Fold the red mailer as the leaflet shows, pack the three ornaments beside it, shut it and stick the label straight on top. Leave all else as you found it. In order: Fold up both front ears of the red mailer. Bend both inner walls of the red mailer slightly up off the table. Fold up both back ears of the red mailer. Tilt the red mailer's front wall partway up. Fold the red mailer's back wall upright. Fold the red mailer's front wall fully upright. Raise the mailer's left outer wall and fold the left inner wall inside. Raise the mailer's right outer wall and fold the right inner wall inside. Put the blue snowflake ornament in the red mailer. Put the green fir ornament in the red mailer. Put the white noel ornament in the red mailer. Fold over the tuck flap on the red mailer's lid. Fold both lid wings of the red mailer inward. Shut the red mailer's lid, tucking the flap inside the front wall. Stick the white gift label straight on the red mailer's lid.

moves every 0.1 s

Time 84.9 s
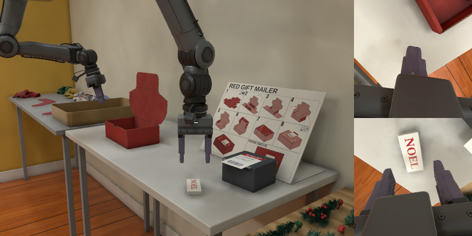C512 R515578462500600500600500498061e484442446 L414559620527596495482500402000e319492599

R497544499
R499533499
R501522499
R500515500
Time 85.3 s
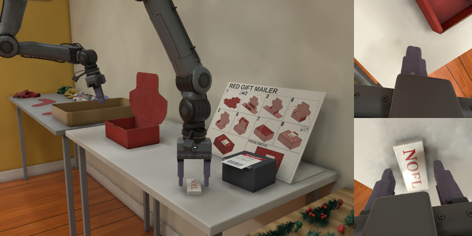C512 R514594462500600500600500497061e483455455 L413559620527596495482500402000e319492599

R500507500
R500502500
hold
R500500500500500500470
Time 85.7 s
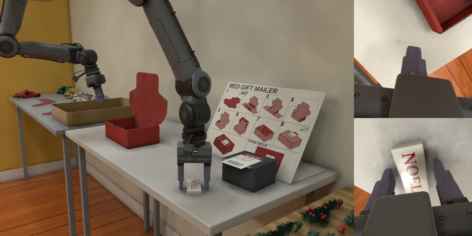C512 R514595462500600500600500497061e482457457 L413559620527596495482500402000e319492599

hold
hold
hold
hold
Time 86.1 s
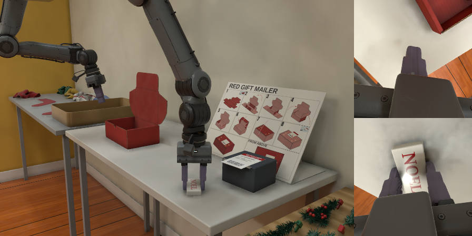C512 R514596462500600500600500497039e482457456 L413559620527596495482500402000e319492599

hold
R500494500
R500483500
R501470499500500500490
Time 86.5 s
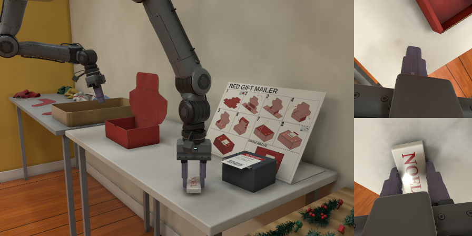C512 R514592462500600500600500497039e483454454 L413559620527596495482500402000e319492599

R501458499
R500463500
R500482500
R499497501
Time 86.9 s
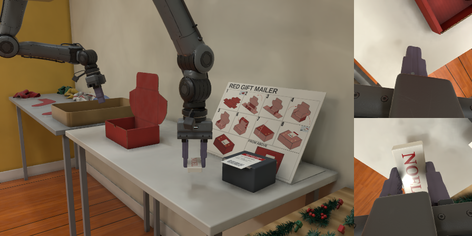C512 R514578461500600500600500497039e483442445 L414559620527596495482500402000e319492599

hold
hold
hold
hold
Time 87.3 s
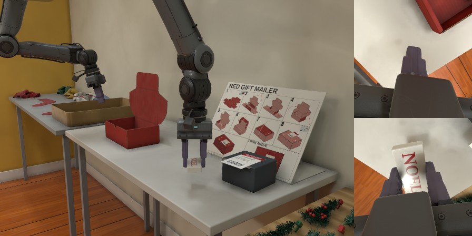C512 R514578462500600500600500497039e483442445 L413559620527596495482500402000e319492599

R490493519500504500500
R480486537500508500500e502490497
R477484544500509500500
R477484544500510500500
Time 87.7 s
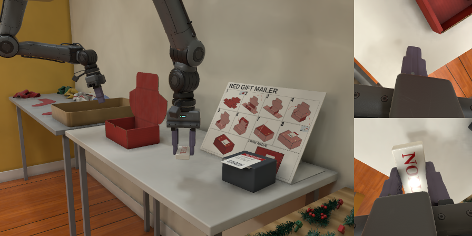C512 R506573477500600500599500486039e483439444 L413559620527596495482500402000e319492599

R477486544500510500500
R476489545500509500500
R476494546500509500500
R476498546500509500500
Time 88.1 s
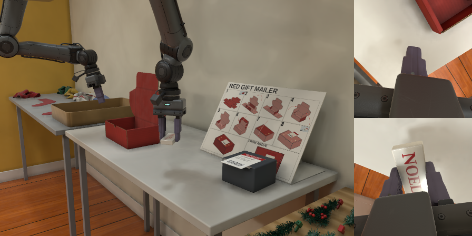C512 R497569494500600500596499473039e485441447 L413559620527596495482500402000e319492599

R475500545500508501500e508516521
R475499546501508501500e508517524
R477499546501509500500e506519525
R476500545500509500500e505521528
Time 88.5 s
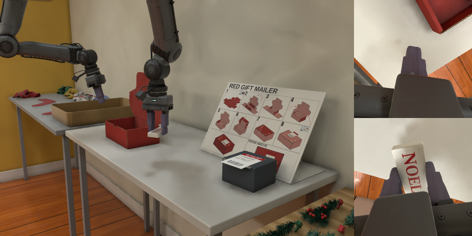C512 R484569516500600500591500459039e488449457 L413559620527596495482500402000e319492599

R475499546500509500500
R476499547500509500500
R476499546500508500500
R476499546500508500500
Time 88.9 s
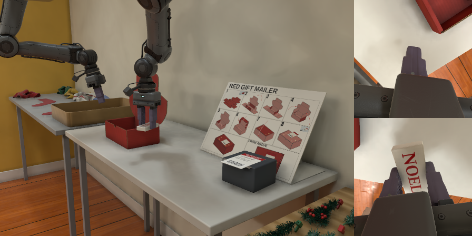C512 R473568537500600500585500448039e488459471 L413559620527596495482500402000e319492599

R476499545500509500500e497521541
R476500545500509500500e496519542
R476500546500509500500e492519543
R476500546500509500500e489518544
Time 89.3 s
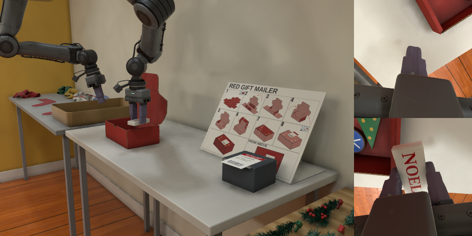C512 R464568555500600500578500438039e486468489 L413559620527596495482500402000e319492599

R475500546500509500500e487516544
R476500545500509500500
R476499545500509500500
R476500546500509500500
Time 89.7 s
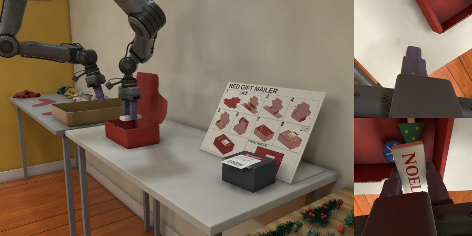C512 R452568577500600500567500426039e479475509 L413559620527596495482500402000e319492599

R476500546500509500500
R476501545500509500500
R478509540500508500500e476502540
R482521533500507500500e475501534
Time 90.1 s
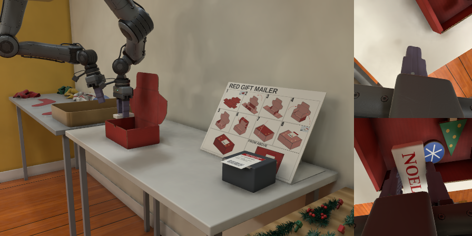C512 R442571596500600499557500418039e468477528 L413559620527596495482500402000e319492599

R490535519501504500500e477504522
R496545506e479506513
R500542499
R501534500
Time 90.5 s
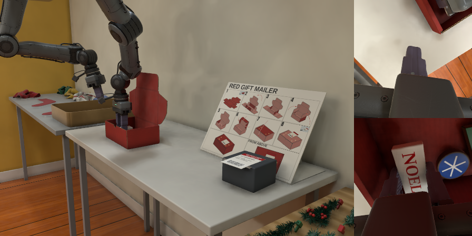C512 R440589599499600500555500417039e458479536 L413559620527596495482500402000e319492599

R501524500
R501515499500500499510
R501508499
hold
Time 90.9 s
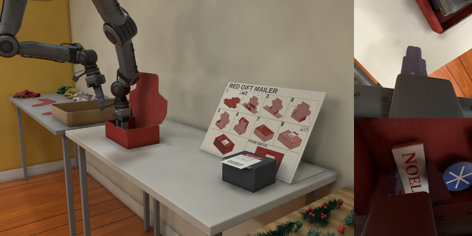C512 R440594599500600500555500417041e452480539 L413559620527596495482500402000e319492599

R500501500
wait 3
R500500500
hold
hold
R499479500 L502502498498496500500
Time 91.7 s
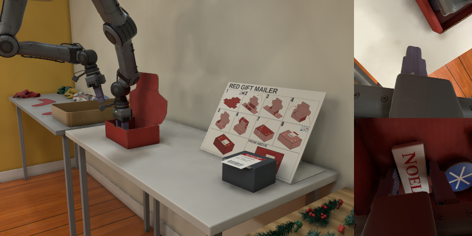C512 R440595599500600500555500417049e452480539 L413559620527596495482500402000e319492599

R500457500 L504504497497492499500
R503449498500501499500e529493484 L507504496496490499500
R502450496501502498492 L505504496496490500500
R504456490503504493500 L505504496496491500500
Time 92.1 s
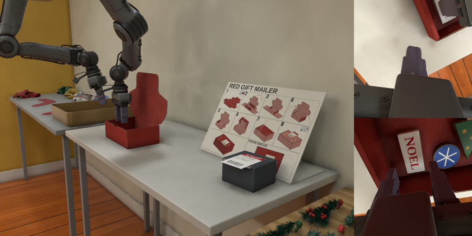C512 R440575598502600501554500416049e464478531 L416560618528596494496495400000e320492596

R506465483505506488485 L504504496496491499500
R506473480506508485500e502510473 L505504496496491499500
R506477480506509485492e491517470 L505504496496491500500
R506480479506508485500e482521468 L506504496496490499500
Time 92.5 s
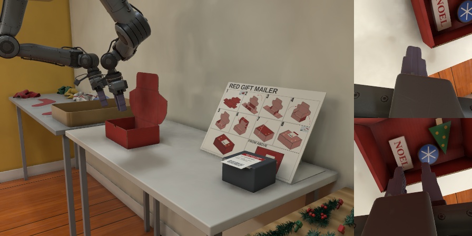C512 R442563592519598508546498411027e465483519 L417562617530595492508489401000e323493592

R507480479506508484493e477522466 L505504496496490499500
R507479479506509484500e478519465 L504504496496491500500
R508478478506508484491e487511466 L505504496497491500500
R510473480506507485500e496505469 L506504497497491499500
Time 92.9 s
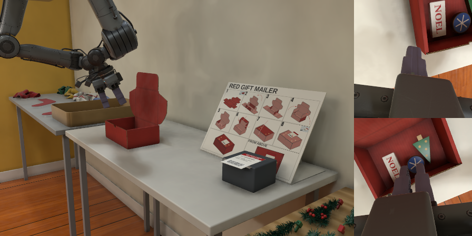C512 R446552582545588514532498405009e457490504 L420564615532594491524482405000e324493588

R512466485505505488500e500502473 L505504496496491499500
R514462501501498497500e489505478 L505504496496491499500
R516462515497491506497e469512485 L506504497496490499500
R517462522495488510500 L505504497496490500500
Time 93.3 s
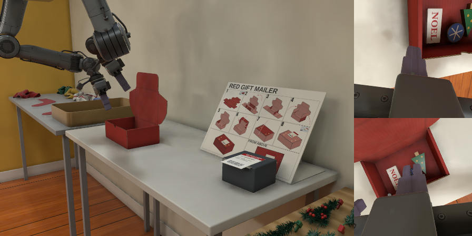C512 R451538580550585516532499405003e451493494 L422566613535593490535477409000e326494584

R518462523495487511495 L505505496496491500500
R519464523495488512500 L506506496496491499500
R522467523495489511500 L507508495497491499500
R528480524496491508500 L507514492498493500500
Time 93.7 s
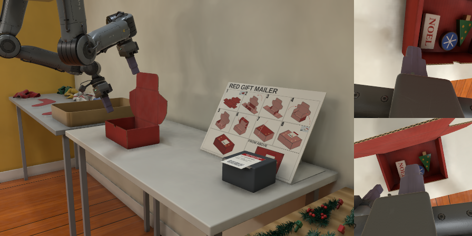C512 R460521591529594517551500414000e421497508 L425569611537592489549471418000e328494581

R532493525498495504500e509493534 L507517490498496500500
R522498517500498501500e517496516 L506511494499498500500
R507499506e508499504 L502504498
R499500501e502500499
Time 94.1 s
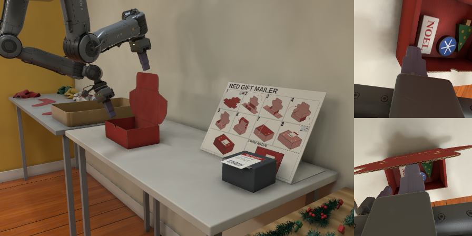C512 R469519598524596516555500416000e424495517 L428574609538592489553469421000e329494582

hold
hold
hold
L501500500
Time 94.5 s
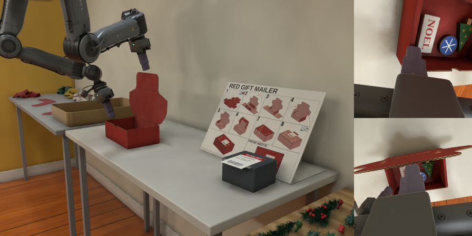C512 R469519598524596517555500416000e424495517 L427574609537592489553469421000e329494582

L502499501
hold
hold
hold
R501503501500499500500 L500503500
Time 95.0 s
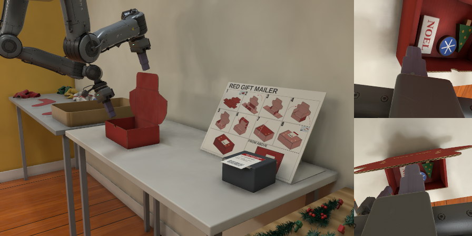C512 R469519598524596517555501417000e424495517 L428574609537592489553469421000e330494582

R502506502 L500507500500499499500
R503507503 L500508500
R502507503500499500500 L500507500500499500500
R500506501 L500508501
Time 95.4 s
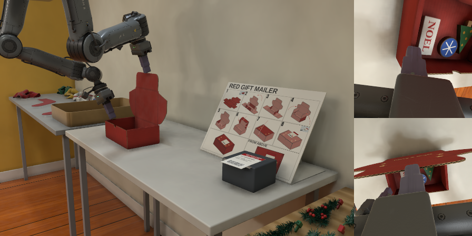C512 R470522599524596517556500417000e427495516 L428575609538592489553469421000e330494582

R497505498
R496504497
R495503496
R492503494
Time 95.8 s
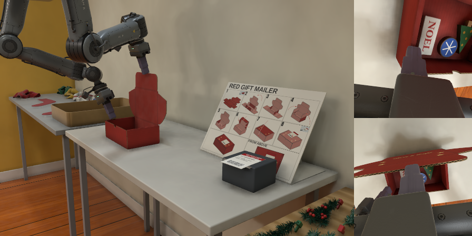C512 R468523598524595517556501417000e427496514 L428575609538592489553468421000e330494582

R490503493
R488505491
R485508490
R483513488 L500507500
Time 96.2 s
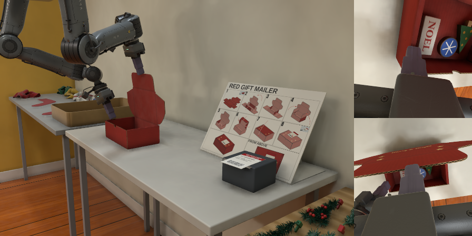C512 R463524594525595518556501417000e425497510 L428575609538592489553468421000e330494582

R482519488
R483526488
R486530490
R491528494
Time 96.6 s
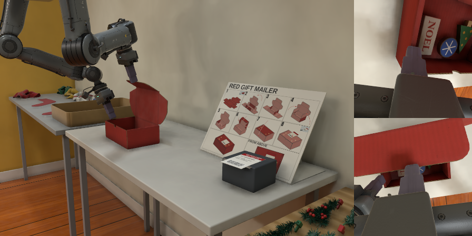C512 R456531590525595517556500417000e428498500 L428575609538592489553468421000e330494582

R494527496
R497526498
R500525500
R504524502
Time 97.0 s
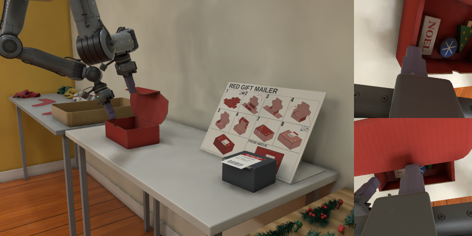C512 R455544589524595517556500417000e441496496 L428575609538592489553468421000e330494582

R506523504
R509520506
R511517507e521493509
R512514507e517494510
